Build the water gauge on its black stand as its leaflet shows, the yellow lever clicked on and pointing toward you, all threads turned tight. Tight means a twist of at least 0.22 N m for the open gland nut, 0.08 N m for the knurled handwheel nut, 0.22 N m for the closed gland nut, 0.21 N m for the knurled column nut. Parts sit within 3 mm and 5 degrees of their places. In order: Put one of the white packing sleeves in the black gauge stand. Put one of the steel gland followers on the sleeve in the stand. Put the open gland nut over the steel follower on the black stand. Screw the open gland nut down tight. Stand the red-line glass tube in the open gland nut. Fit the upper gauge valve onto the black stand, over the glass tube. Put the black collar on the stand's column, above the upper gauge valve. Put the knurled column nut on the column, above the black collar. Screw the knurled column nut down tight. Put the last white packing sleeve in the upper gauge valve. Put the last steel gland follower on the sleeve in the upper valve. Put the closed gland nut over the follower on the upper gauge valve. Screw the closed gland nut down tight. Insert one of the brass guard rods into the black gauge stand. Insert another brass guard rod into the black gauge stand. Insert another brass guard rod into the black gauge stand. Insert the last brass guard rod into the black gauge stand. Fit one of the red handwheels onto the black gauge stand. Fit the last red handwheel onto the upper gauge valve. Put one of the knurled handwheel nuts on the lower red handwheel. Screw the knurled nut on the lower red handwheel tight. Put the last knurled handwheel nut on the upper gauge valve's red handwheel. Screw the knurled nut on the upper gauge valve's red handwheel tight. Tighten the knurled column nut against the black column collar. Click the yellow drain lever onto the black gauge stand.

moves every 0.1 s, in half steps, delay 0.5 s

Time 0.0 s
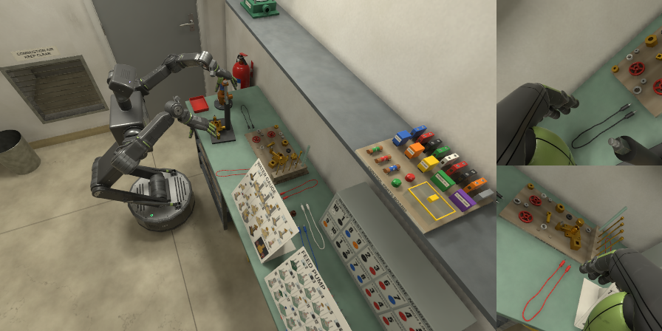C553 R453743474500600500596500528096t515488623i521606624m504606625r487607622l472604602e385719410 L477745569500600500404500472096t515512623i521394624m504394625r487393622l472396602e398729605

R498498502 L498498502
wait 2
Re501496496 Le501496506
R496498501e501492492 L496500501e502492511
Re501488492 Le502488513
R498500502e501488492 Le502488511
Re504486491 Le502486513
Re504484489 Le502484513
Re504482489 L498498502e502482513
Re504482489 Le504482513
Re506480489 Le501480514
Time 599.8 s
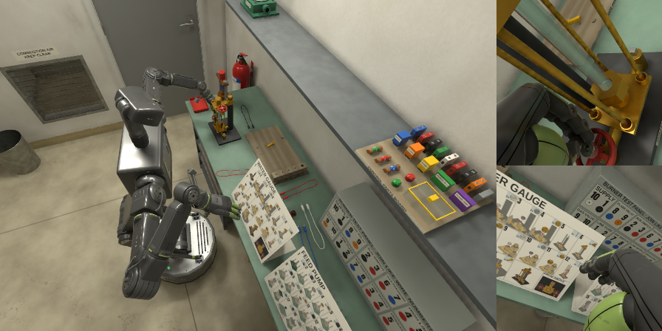C553 R485731361500600499598500520096t515488623i521606624m504606625r487607622l472604602e431716293 L461804575501600500404501528000t507450618i523448625m508445626r490457556l478458551e378722556

L490474502t508491496i499508497
L492484501t508490495
hold
Lt508489496i499502499m500516492
Lt508489496
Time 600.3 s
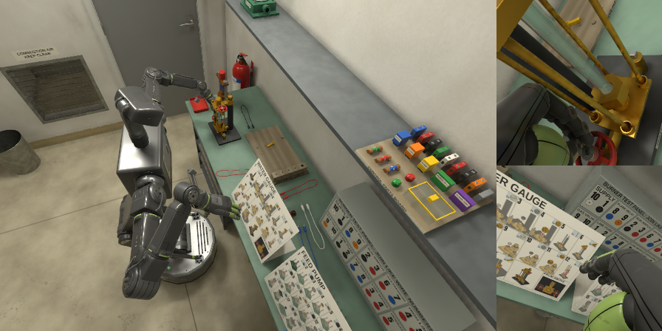C553 R485731360500600500598500520096t515488623i521606624m504606625r487607622l472604602e431716293 L461802575501600500404501529000t509449619i521456622m506444627r490457556l478458551e377721556

L500498497499498502500t508490496i499501499
L498498499500484500500t506498499i501495501m495511493r499501502l500501501
L498498499500470500500t505514503i503485503m497499497r500501503l500501502
L497498500502464501500t504525504i503476504m498489499r500502508l501502507
L497498500502464501500t504525505i503479504m499487500r500501505l501501505
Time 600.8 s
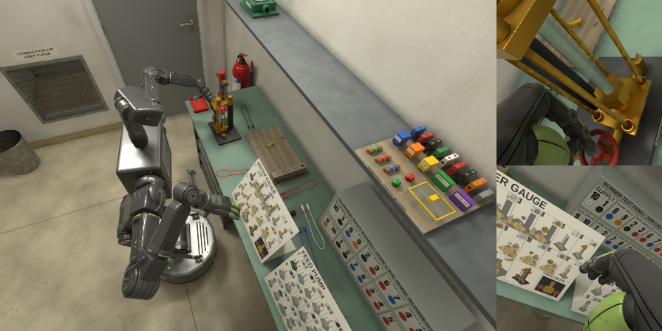C553 R485731360500600500598500520096t515488623i521606624m504606625r487607622l472604602e431716294 L460800575500600500404500528000t511449619i521458622m510444627r490457556l478458551e376720555

L497498500501462498500i501486502m499489501
L500500500501462498500r500500502l500500502
L498500499500464500500i499498500
L498498499500464500500m500500499r500500502
L498498499500462500500t500499500m500501499r500500502l500500501e507480498
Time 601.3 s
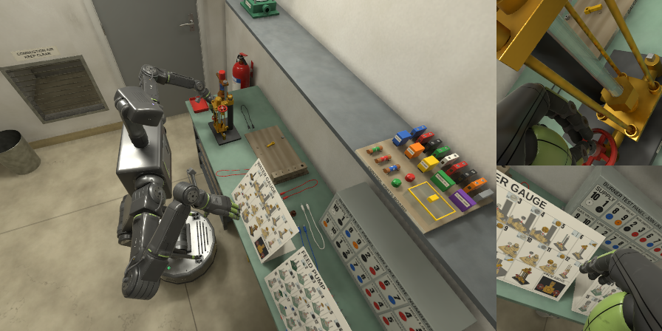C553 R485731360500600500598500520096t515488623i521606624m504606625r487607622l472604602e431716293 L460800575499600500400499503017t515469623i524437625m508435626r490459562l478460556e374716555

L498500499500462500500
L499498502501462498500r500501501
L499498502501464498500r500501501l501501501
L500498500500478500500
L500498500500492500500
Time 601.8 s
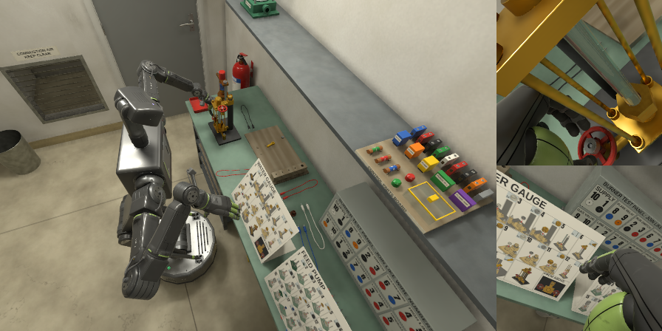C553 R485731360500600500598500520096t515488623i521606624m504606625r487607622l472604602e431716294 L459801575500600500405500469028t515475624i524433626m506431625r490459565l478460558e375710554

hold
L500498500
hold
L498502499
L500508497
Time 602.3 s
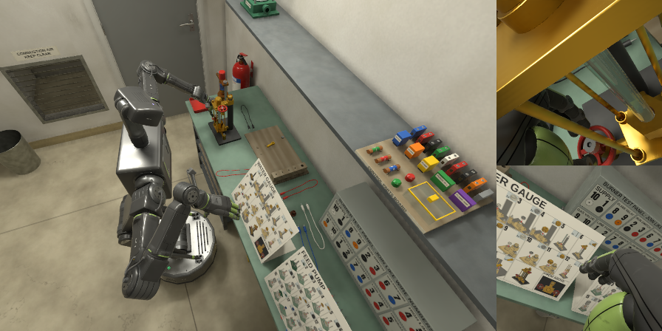C553 R485731360500600500598500520096t515488623i521606624m504606625r487607622l472604602e431716294 L459801575500600500415500448027t515474624i524433626m506432625r490460566l479461560e374711554

L501512498
L501514498
L498512499
L498506499
L500502500
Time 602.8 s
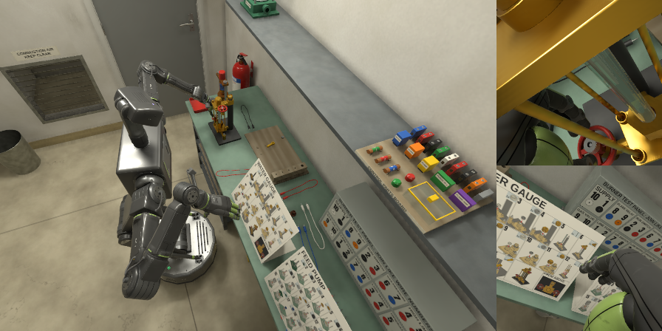C553 R485731360500600500598500520096t515488623i521606624m504606625r487607622l472604602e431716293 L459802575500600500415500448027t515474624i524433626m506432625r490460566l479461560e375712554

hold
hold
L500498497t500496500i500505500m500505500
hold
Li500506500m500505500
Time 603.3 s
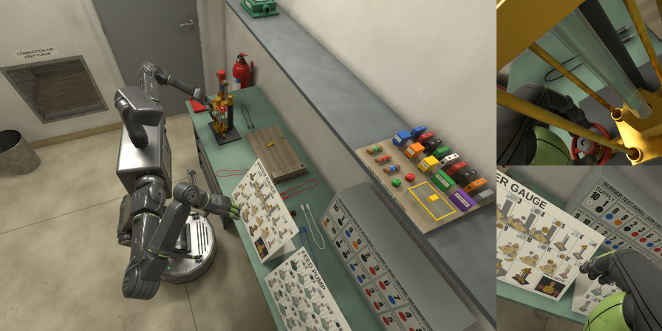C553 R485731360500600500598500520096t515488623i521606624m504606625r487607622l472604602e431716293 L459805575500600500415500448027t515474624i524433626m506432625r490460566l479461560e375713554

Lt500497501i500506500m500505500
Lt500497501i500506500m500505500
Lt500496500i500506500m500505500
Lt500494500i500502500m500505500
Lt500494499i499504499m500502499
Lt501485495i498508497m499506497r500500498l500499498
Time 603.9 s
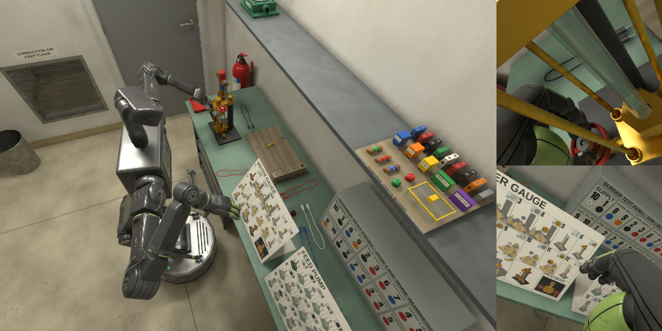C553 R485731360500600500598500520096t515488623i521606624m504606625r487607622l472604602e431716293 L459805575500600500415500448018t515471624i524438626m506437625r490460566l479461560e375713554

Lt502480493i498511496m499508496r500500497l501500497
Lt502481493m499508496
Lt502481494i498512496m500510496r500500497l501500497
Lr500500497
Ll500500498
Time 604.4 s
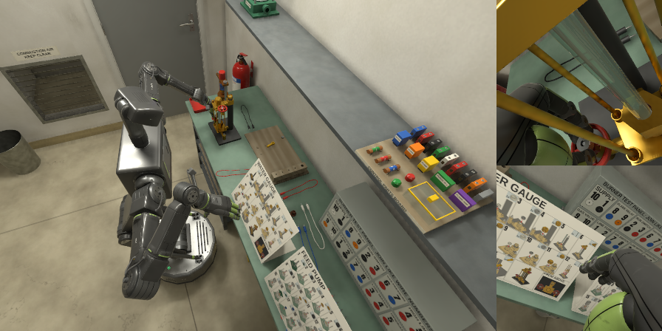C553 R485731360500600500598500520096t515488623i521606624m504606625r487607622l472604602e431716294 L459804575500600500415500448011t515468625i524442626m506441626r490460566l479461560e375713554

Lt503480493r500500497l500500498
hold
Li497510496r500499497l500499498
hold
L500498500502504501500
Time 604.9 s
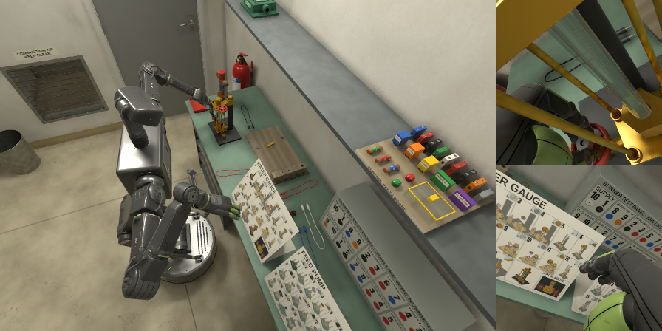C553 R485731360500600500598500520096t515488623i521606624m504606625r487607622l472604602e431716293 L459805575501600500415500448009t515467625i525444626m506442626r490460561l479461555e375713554

L500498500502510501500m499510495r499499498l500499498
L500498500500512500500
L500498500500510500500
L498498499500510500500i498511496r500499499l500499499
L498498499500510500500t502479492r500498499
L498498499500510500500t502479492i498512495
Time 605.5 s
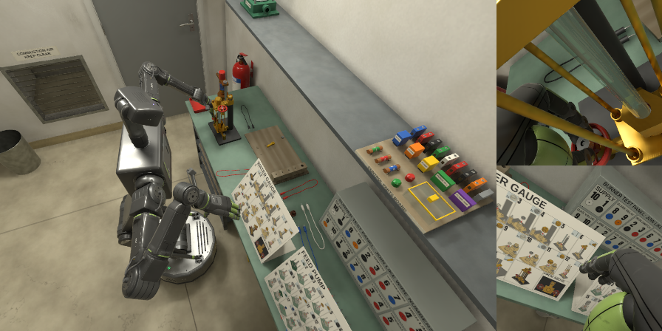C553 R485731360500600500598500520096t515488623i521606624m504606625r487607622l472604602e431716293 L459805575500600500413500451009t515467625i524443626m506442626r490459558l479460552e376713554

L498498499499512502500t502478492i497512495m500510495
L500498500499512502500m500511495
L500498500500510500500t501478492
L500498500500510500500t501475490i497513495m500512494
L500498500500510500500t501474490m500513494
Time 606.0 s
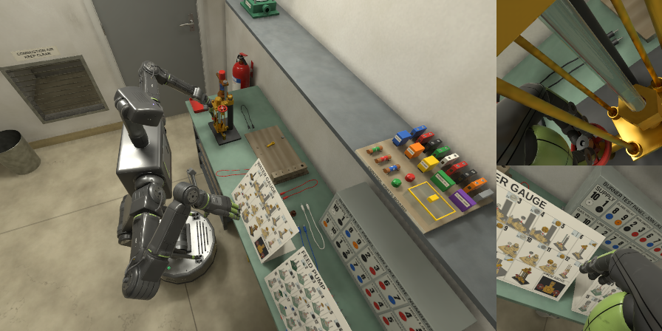C553 R485731360500600500598500520096t515488623i521606624m504606625r487607622l472604602e431716293 L459805575500600500409500459008t516466625i525444626m506442625r490457556l478458551e376712554

Lt501474489
L498498499500502500500
hold
hold
L500498497500504500500
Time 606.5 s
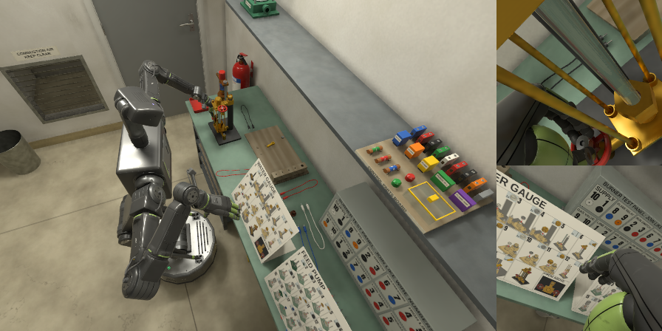C553 R485731360500600500598500520096t515488623i521606624m504606625r487607622l472604602e431716293 L459805575500600500405500469008t517466625i525444626m507442625r490457556l478458550e377711554

L501498498500508500500
L500498497500510500500
L500498497500510500500
Lt498475490i495514494m498513493
hold
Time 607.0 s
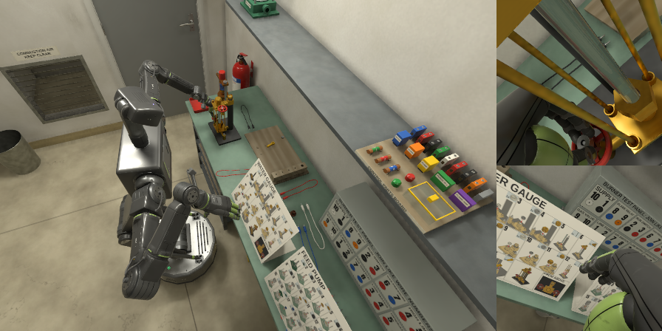C553 R485731360500600500598500520096t515488623i521606624m504606625r487607622l472604602e431716294 L459805575500600500404500471008t517466624i525444626m507442626r490457556l478458550e377711554

hold
hold
hold
hold
L500498500499504502500
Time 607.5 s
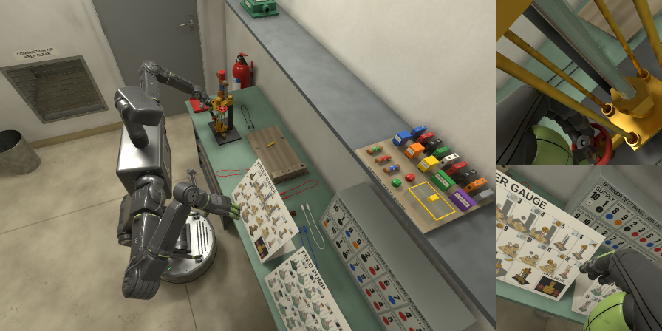C553 R485731360500600500598500520096t515488623i521606624m504606625r487607622l472604602e431716294 L459805575501600500403501476008t517466624i524444626m506442625r490457556l478458550e377711554

L500498500499508502500
L498498499500510500500t497475489
L498498499500510500500
hold
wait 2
L500498500500504500500t496475490
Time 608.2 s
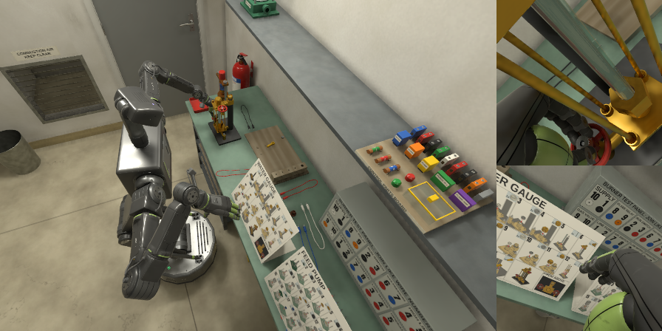C553 R485731360500600500598500520096t515488623i521606624m504606625r487607622l472604602e431716293 L459805575500600500402500480008t517466624i523444626m505443625r490457556l478458550e376712554

L500498500500508500500
L498498499500510500500
L500498497500510500500
Lt495475490
hold
